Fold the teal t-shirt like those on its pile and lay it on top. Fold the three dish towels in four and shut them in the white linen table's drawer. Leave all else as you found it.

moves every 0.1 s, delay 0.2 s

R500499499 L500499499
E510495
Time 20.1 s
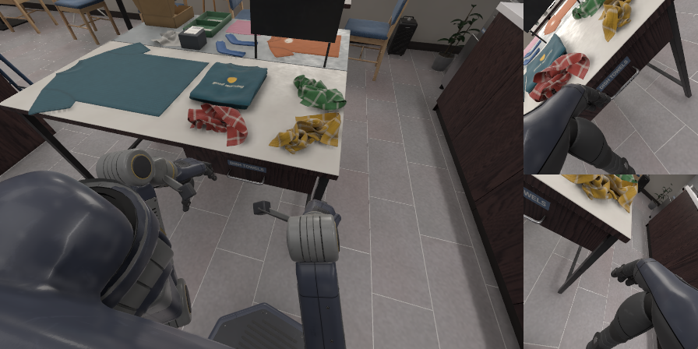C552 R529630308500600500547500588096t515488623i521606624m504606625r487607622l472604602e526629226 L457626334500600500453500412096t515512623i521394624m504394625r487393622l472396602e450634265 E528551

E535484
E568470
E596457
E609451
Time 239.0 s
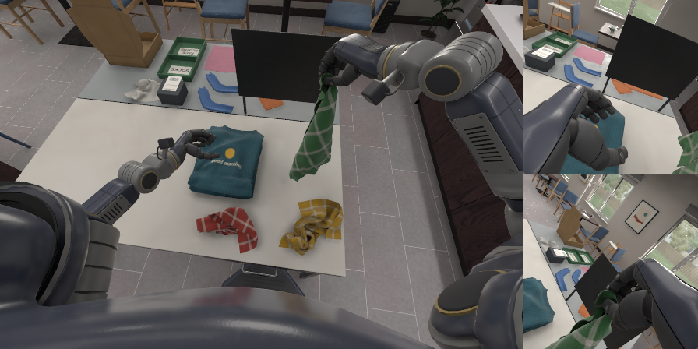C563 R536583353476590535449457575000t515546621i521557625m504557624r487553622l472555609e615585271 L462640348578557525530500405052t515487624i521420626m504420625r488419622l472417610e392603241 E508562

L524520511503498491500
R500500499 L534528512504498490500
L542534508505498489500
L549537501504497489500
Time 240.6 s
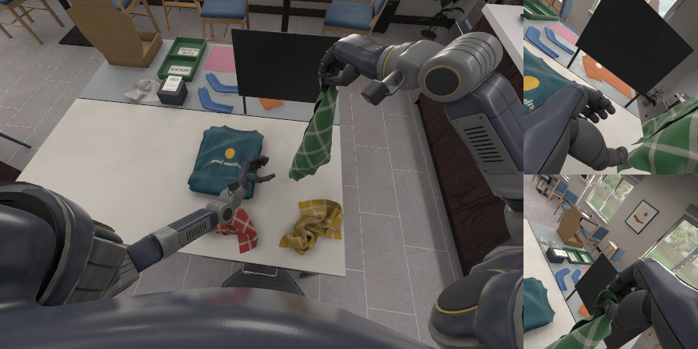C563 R536583353476590535449457575000t515546621i521557625m504557624r487553622l472555609e615585271 L505671346590526534535500406052t515487624i521420626m504420625r488419622l472417610e420625255 E508562

L499499499
hold
hold
hold
L501501503t500499500i500501500r500501500l501501500
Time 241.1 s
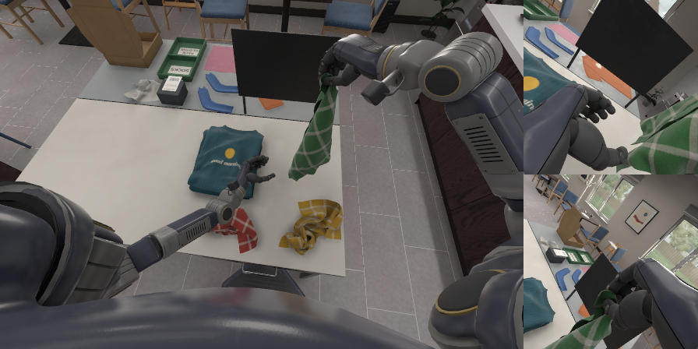C563 R536583353476590535449457575000t515546621i521557625m504557624r487553622l472555609e614585271 L505670346590526534535500406052t515487624i521420626m504420625r488419622l472417610e420625255 E508562

L504503508500500499500t500497500i500503500m500504500r500503500l501503500
L509504513500500498500t500495500m500501500
L511505515501500498500t500497500i500503500m500503500r500503500l500501500
L513505514501500498500t500497500m500501500r500503500l500503500
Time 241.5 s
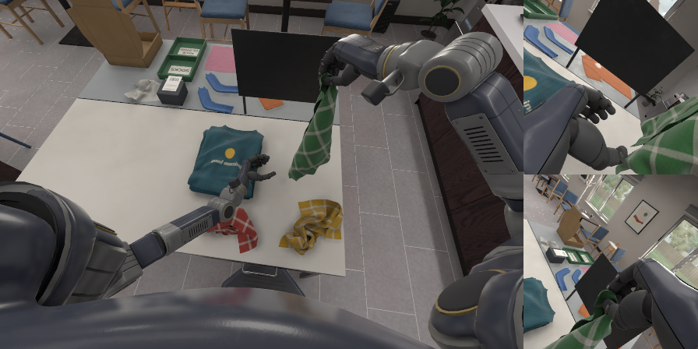C563 R536583353476590535449457575000t515546621i521557625m504557624r487553622l472555609e614585271 L507671349591525534535500406049t515485624i521421626m504421625r488421622l473419610e422625257 E508562

L514504512t501493499i499505499m500503499r500505500l500505500
L514504507500499499500t500499500i500501500m500502500l500504500
L514502503501499498500t500495500i500504500m500502500l500503500
L515500501t500500501i500502500m500502500
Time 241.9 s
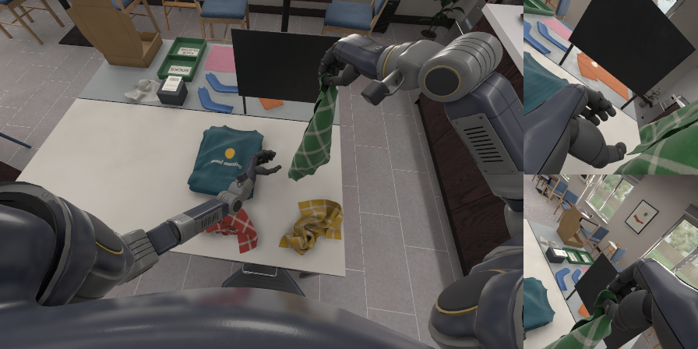C563 R536583353476590535449457575000t515546621i521557625m504557624r487553622l472555609e614585271 L512673355591523534535500406042t515481624i521424625m504423625r488424622l473422610e428626264 E508562

L517500499t500497500m500501500
L519500498t500490498i500505499m500503499
L520499498t500501500i500500501m500502500
L519500498i500499500
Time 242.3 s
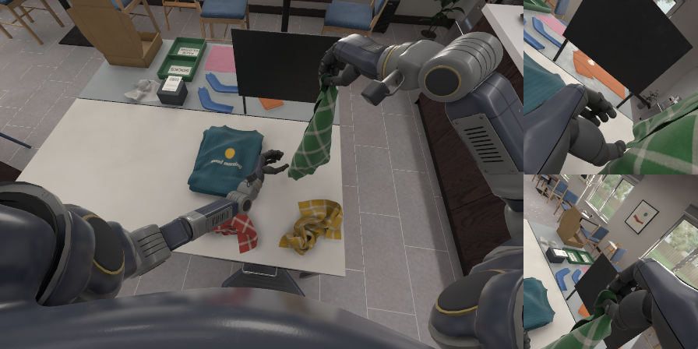C563 R536583353476590535449457575000t515546621i521557625m504557624r487553622l472555609e614585271 L520674356592521535535500406036t515478624i521428625m504425625r488427622l473425610e434627268 E508562

L517500500500498500500
L515499505500496500500i500499500
L515499509500496500500
L512499509500497500500
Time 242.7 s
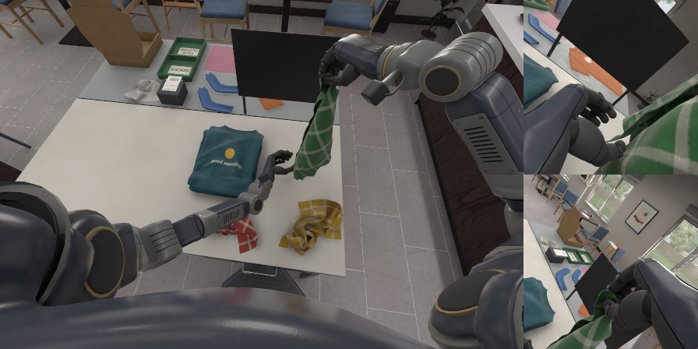C563 R536583353476590535449457575000t515546621i521557625m504557624r487553622l472555609e614585271 L528675356591521536536500407036t515478624i521428625m504427625r488427622l473425610e440628271 E508562

L508500506500498500500
L504499503500498500500
hold
hold
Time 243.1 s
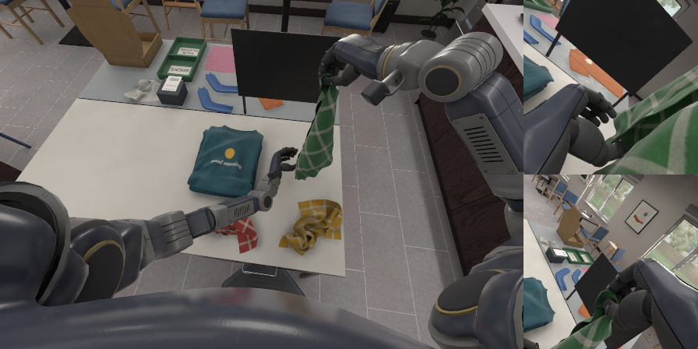C563 R536583353476590535449457575000t515546621i521557625m504557624r487553622l472555609e614585271 L533675360589521540541500409037t515479625i521427626m504427625r488427622l473425610e446626276 E508562

hold
hold
hold
hold
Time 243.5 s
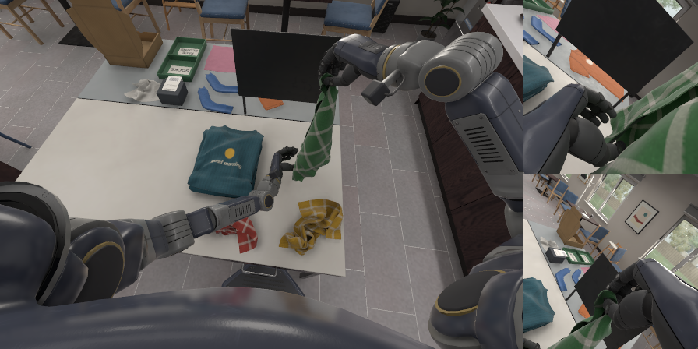C563 R536583353476590535449457575000t515546621i521557625m504557624r487553622l472555609e614585271 L533675361589521541542500409037t515479625i521427626m504427625r488427622l473425610e447626276 E508562

hold
hold
hold
hold
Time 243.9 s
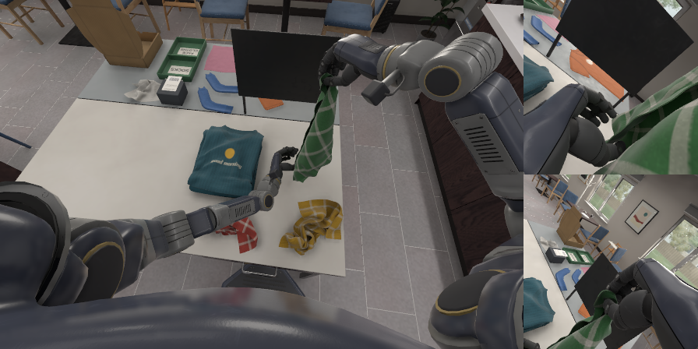C563 R536583353476590535449457575000t515546621i521557625m504557624r487553622l472555609e614585271 L533675361589521541542500409037t515479625i521427626m504427625r488427622l473425610e447626276 E508562

hold
hold
hold
hold
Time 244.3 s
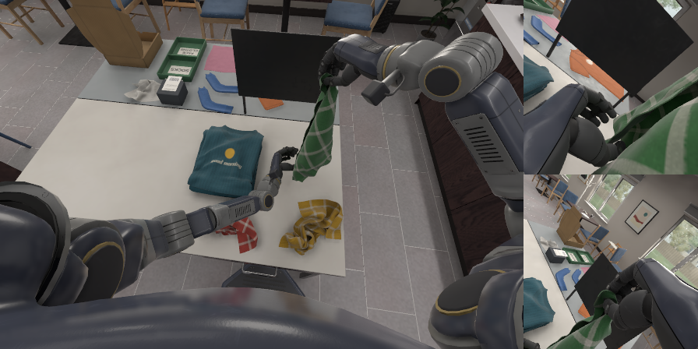C563 R536583353476590535449457575000t515546621i521557625m504557624r487553622l472555609e614585271 L533675361589521541542500409037t515479625i521427626m504427625r488427622l473425610e447626276 E508562

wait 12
L499499498t500496500i500504500m500503500r500503500l500502500
Lt500496499i500503499m500501500r500506500l500506500
L500500497t501489498i500506499m500502500r500506500
L500499497t500496500i500505500m500504500r500505500
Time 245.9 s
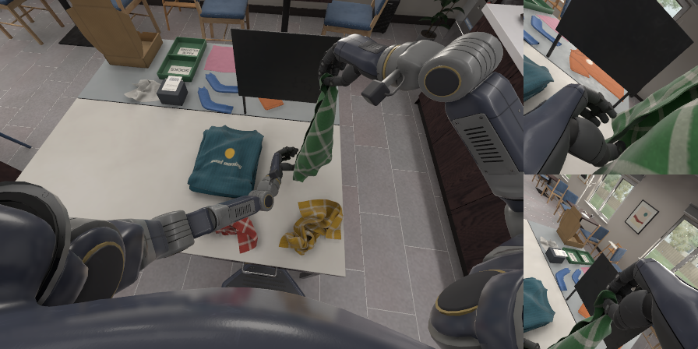C563 R536583353476590535449457575000t515546621i521557625m504557624r487553622l472555609e614585271 L533675361589521541542500409035t515478625i521428626m504428625r488428622l473425610e447626276 E508562

L500499497i500503501r500505500l500505500
L500499497t499496501i500506500m500508500r500505500l500505500
L500500497t499497500i500505500m500510500r500505500l500506499
L500499497t500496500i500506500m500505500r500505500l500506499
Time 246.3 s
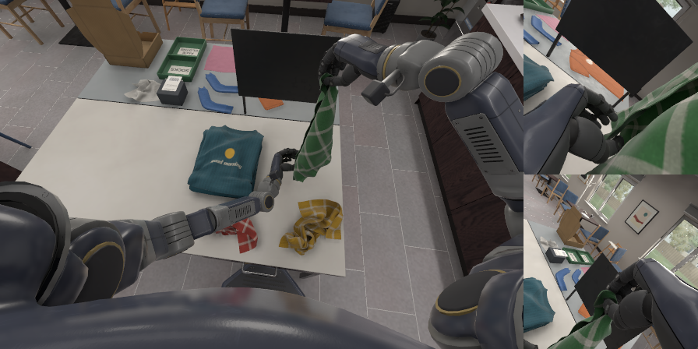C563 R536583353476590535449457575000t515546621i521557625m504557624r487553622l472555609e614585271 L534675360589521541542500409024t516472624i521434625m504432625r488435622l473432610e447627276 E508562

Lt500496500i500504500m500505500l500504500
Lm500502500
Lt500498499i500502499m500501500r500505500l500505500
Lt501492497i500506498m500503499r500506500l500506500
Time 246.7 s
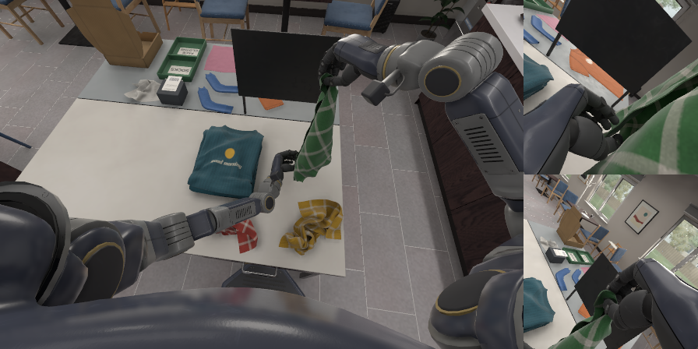C563 R536583353476590535449457575000t515546621i521557625m504557624r487553622l472555609e614585271 L534675359589521541542500409012t515467624i521441626m504440625r488441622l472439609e447627275 E508562

Lt500496500i500504500m500505500
Lt500499501r500505500l500505500
Lt499501501i500502501m500504500r500505500l500506500
Lt500497500i500504500m500505500r500505500
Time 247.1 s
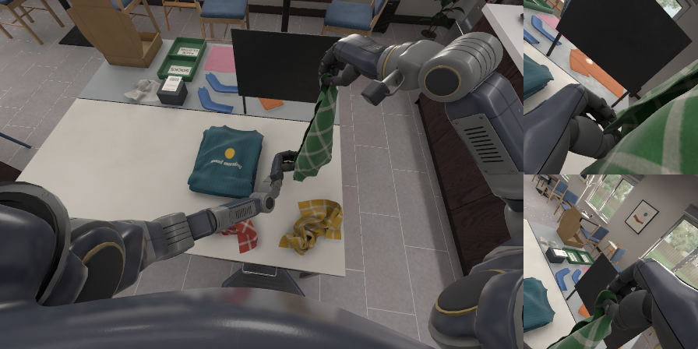C563 R536583353476590535449457575000t515546621i521557625m504557624r487553622l472555609e614585271 L534675359589521541542500409001t516461623i521446624m504444625r488446622l472445609e447627275 E508562

Lt500496500i500504500m500505500r500504500
Li500505499m500505500
Lt500494500i500506499m500505500
Lt500495499i500503499m500502499
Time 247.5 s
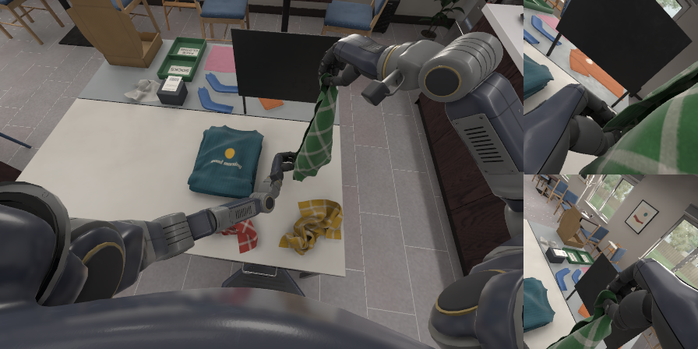C563 R536583353476590535449457575000t515546621i521557625m504557624r487553622l472555609e614585271 L534675359589521541542500409000t515462625i521447626m504449626r488452622l472450609e447627275 E508562

Lt501485495i499508497m501505497
Lt502477491i498513495m501507496
Lt502475489i498515494m501508496
hold
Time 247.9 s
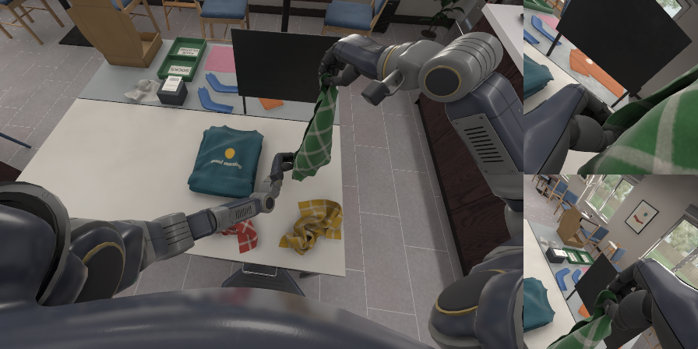C563 R536583353476590535449457575000t515546621i521557625m504557624r487553622l472555609e614585271 L534675359589521541542500409000t516461625i522448626m504451626r488453622l472451609e447627275 E508562

hold
hold
hold
hold
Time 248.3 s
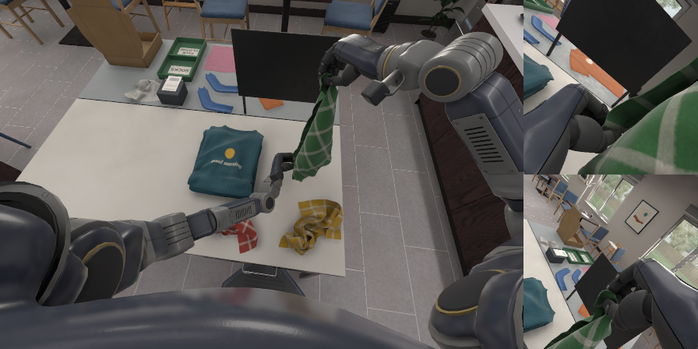C563 R536583353476590535449457575000t515546621i521557625m504557624r487553622l472555609e614585271 L534675359589521541542500409000t515462625i521448626m504452626r488453622l472451609e447627275 E508562

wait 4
L498499498
R500501499499501500500 L492497499500501503500
R502503498499502500500 L485495501501502506500
R504504497500503499500e502500496 L478491502502503509500
